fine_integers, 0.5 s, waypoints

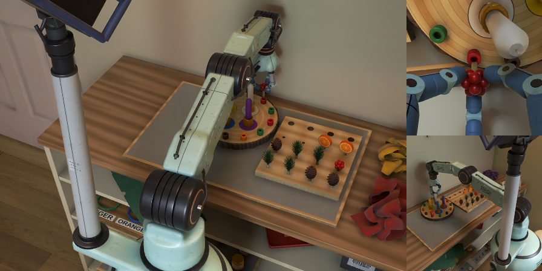R 703 66 112, 5 1 -100, 57 82 4, 22, tips 0 -18 146, 17 10 146, -17 10 146. Base. Camera -690 -456 1258, 64 35 -68, 45 -89 -4
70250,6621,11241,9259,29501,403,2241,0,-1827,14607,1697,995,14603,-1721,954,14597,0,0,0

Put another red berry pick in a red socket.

70275,6607,10197,9257,29477,429,775,0,-836,14176,336,355,13986,-404,268,13980,2,0,0
